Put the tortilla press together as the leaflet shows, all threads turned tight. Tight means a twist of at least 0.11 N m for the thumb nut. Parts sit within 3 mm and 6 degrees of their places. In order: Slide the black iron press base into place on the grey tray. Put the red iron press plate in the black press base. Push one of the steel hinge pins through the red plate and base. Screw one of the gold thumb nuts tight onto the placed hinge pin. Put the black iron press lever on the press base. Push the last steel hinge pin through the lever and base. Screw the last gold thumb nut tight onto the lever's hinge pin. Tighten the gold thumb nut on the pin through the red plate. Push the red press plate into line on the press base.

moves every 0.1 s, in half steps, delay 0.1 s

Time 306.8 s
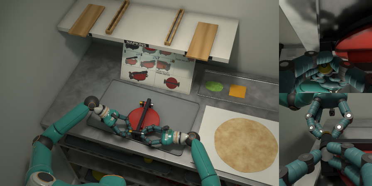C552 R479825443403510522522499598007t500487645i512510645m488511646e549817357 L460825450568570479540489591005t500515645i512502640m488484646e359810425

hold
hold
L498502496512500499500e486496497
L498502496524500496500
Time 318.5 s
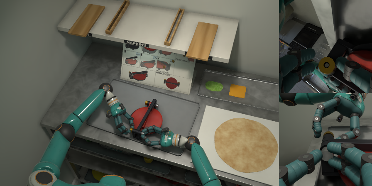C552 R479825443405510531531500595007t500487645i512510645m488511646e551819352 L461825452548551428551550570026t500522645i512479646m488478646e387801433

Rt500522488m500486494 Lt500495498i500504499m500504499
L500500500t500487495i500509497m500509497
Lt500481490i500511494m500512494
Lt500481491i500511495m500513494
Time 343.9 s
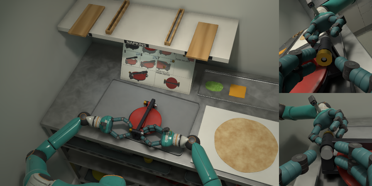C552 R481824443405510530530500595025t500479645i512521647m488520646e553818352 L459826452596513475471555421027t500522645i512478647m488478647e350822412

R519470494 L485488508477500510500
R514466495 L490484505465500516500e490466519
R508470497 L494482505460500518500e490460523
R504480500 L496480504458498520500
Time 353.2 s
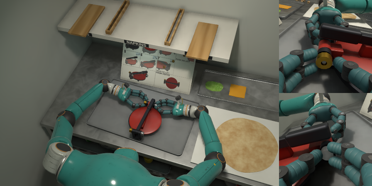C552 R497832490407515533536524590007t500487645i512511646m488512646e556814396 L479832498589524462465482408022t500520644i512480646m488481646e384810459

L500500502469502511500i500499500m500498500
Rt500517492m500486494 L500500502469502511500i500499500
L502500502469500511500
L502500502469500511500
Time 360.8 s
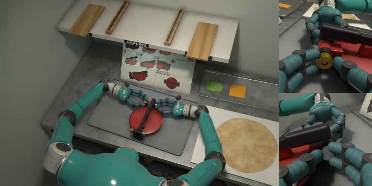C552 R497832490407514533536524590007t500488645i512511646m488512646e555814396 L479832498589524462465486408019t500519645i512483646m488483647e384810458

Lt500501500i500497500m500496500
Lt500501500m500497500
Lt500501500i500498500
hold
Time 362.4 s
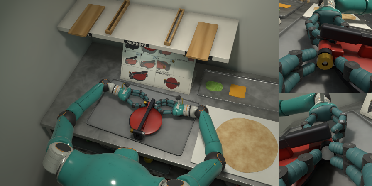C552 R497832490407515533535524590012t500486645i512514646m488515647e555814396 L479832498589524462465486408026t500522645i512479646m488479647e384810458

Rt500493500i500507500m500506500
hold
Ri500503500m500502500
Rt500499500i500501500
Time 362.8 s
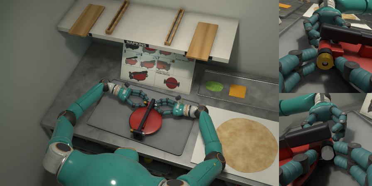C552 R497832490407515533535524590025t500479645i512520646m488520647e555814396 L479832498589524462465486408026t500522645i512479646m488479647e384810458

R502498500 L498500500
R508496497 L494498501
R515494494 L486496503
R525492487 L477492507
R532490476 L466484506
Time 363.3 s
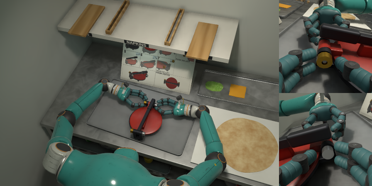C552 R500831489407515533535524590025t500479645i512520646m488520647e558814395 L477831498589524462465486408026t500522645i512479646m488478647e382810458

R534488460498498500500 L460470500
R532488444498496500500 L453460495
R529490434500496500500 L451454491
R519494430500496500500e542502439 L449452489
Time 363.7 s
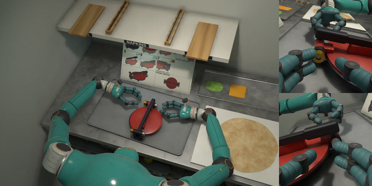C552 R507828479406515531534524591025t500479645i512520646m488520647e566814384 L467824498589525462465486407026t500522645i512479646m488478647e372807457

R505498431e536502440 L451452489e449474493
R493504432500498502500e528506441 L457458491
R487504435 L471468493
R486506443 L483482496
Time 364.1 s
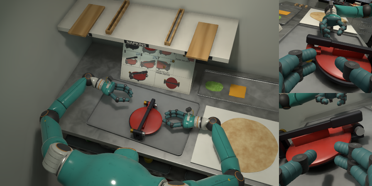C552 R507828464406515530533524591025t500479645i512520646m488520647e573815370 L457815496589525463465486407026t500522645i512479646m488478647e362802455

R490504461 L492492499
R493502477
R497500490
hold
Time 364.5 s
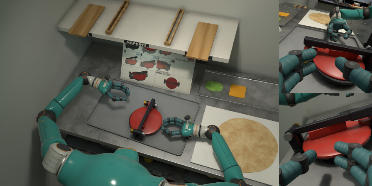C552 R505829456406515530533524591025t500479645i512520646m488520647e574816365 L456813496589524462465486407026t500522645i512479646m488478647e361802455

hold
R496502502
R492504505
R489504505
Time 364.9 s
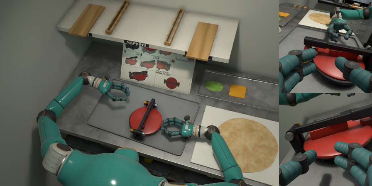C552 R504829457406515530533524591025t500479645i512520646m488520647e574816366 L456813496589524462465486407026t500522645i512479646m488478647e362802455

R489504505500498500500
R490502505
R492502505
R494500503
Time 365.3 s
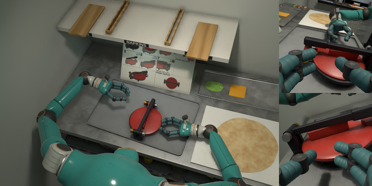C552 R503830458405515529532524592024t500479645i512520646m488519646e573817367 L456813496589524462465486407026t500522645i512479646m488478647e362802455

R494500501
R494500501
hold
R498500500
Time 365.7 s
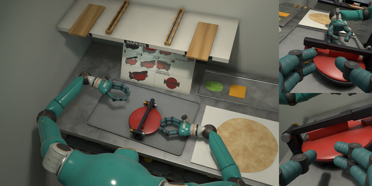C552 R502830458405515529532524592024t500479645i512520646m488519646e573817368 L456813496589524462465486407026t500522645i512479646m488478647e362802455

hold
Rm500502501
hold
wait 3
Rm500500499
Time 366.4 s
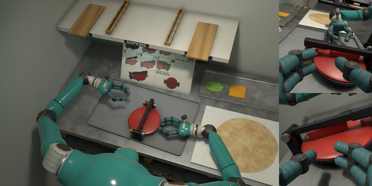C552 R502830458405515529532524592025t500479645i512520646m488520646e573817368 L456813496589524462465486407026t500522645i512479646m488478647e362802455

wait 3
R498500500
R496500500
R496500502
R496500502
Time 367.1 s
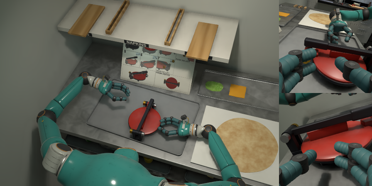C552 R501830458405515529532524592025t500479645i512520646m488520646e572817368 L456813496589524462465486407026t500522645i512479646m488478647e362802455

Rm500500501
R498500500
hold
Rm500501501
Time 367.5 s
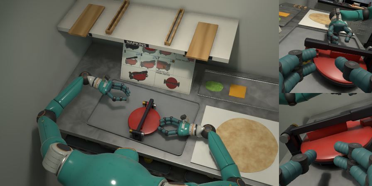C552 R501830458405515529532524592024t500479645i512520646m488519646e572817368 L456813496589524462465486407026t500522645i512479646m488478647e362802455

hold
hold
hold
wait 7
R502496500
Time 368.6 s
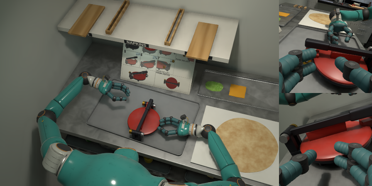C552 R501830458405515529532524592025t500479645i512520646m488520647e572817368 L456813496589524462465486407026t500522645i512479646m488478647e362802455

R504488500
R505480506
R502474516
R494472533
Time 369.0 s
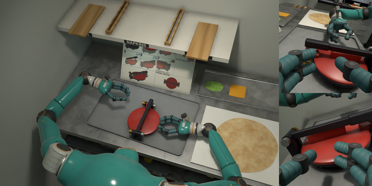C552 R501826460405515529532524592025t500479645i512520646m488520647e573815369 L456813496589524462465486407026t500522645i512479646m488478647e362802455

R485472548500498500500
R478480557
R472488557
R470494554e476490553
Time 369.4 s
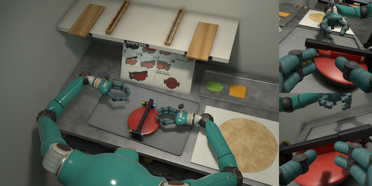C552 R497821471405514528531524592025t500479645i512520646m488520647e568814382 L456813496589524462465486407026t500522645i512479646m488478647e362802455

R471496547
R475496533
R480498518
R483500510
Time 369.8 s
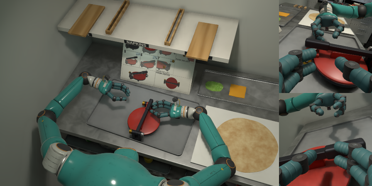C552 R491820479405514528531524592025t500479645i512520646m488520647e564812389 L456813496589524462465486407026t500522645i512479646m488478647e362802455

R487500505
R490500505
R490500503
R492500503m500500499
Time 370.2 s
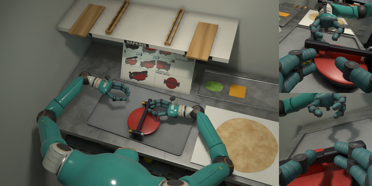C552 R489820480405514528531524592025t500479645i512520646m488520647e562813391 L456813496589524462465486407026t500522645i512479646m488478647e362802455

R494500501
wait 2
R500500500
hold
R502500500
R508498497
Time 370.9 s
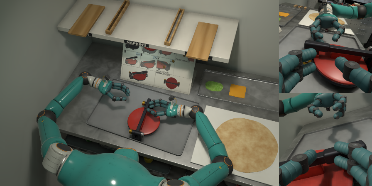C552 R488820480405514528531524592025t500479645i512520646m488520646e562813391 L456813496589524462465486407026t500522645i512479646m488478647e362802455

R515496494t500495500i500505500m500505500
R528490483t500490500i500510500m500511500
R541480471
R550468458
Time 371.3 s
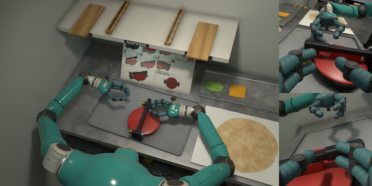C552 R493819477405515528531524592036t500473645i512526646m488526646e566812387 L456813496589524462465486407026t500522645i512479646m488478647e362802455

R554462446t500497500
R554460444e546472443
R551462448
R538470460
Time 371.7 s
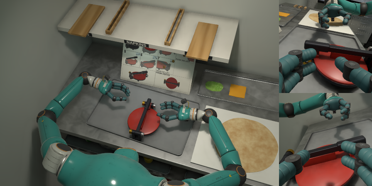C552 R505810466405515529531523592045t500469645i512530646m488531646e576806375 L456813496589524462465486407026t500522645i512479646m488478647e362802455

R525482473
R511490489
R504496498
hold
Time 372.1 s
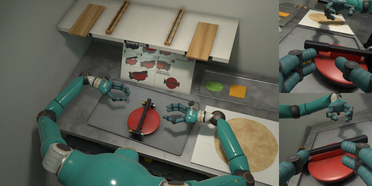C552 R509807461405515528531524592045t500468645i512530646m488531646e578805371 L456813496589524462465486407026t500522645i512479646m488478647e362802455

hold
hold
hold
hold
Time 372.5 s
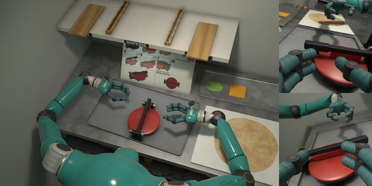C552 R509807461405515528531524592045t500468645i512530646m488531646e578805371 L456813496589524462465486407026t500522645i512479646m488478647e362802455

hold
hold
hold
hold
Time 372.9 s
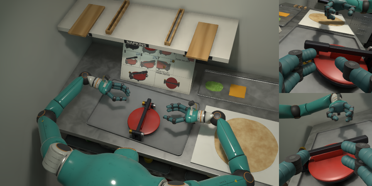C552 R509807461405515528531524592045t500468645i512530646m488531646e578805371 L456813496589524462465486407026t500522645i512479646m488478647e362802455

done
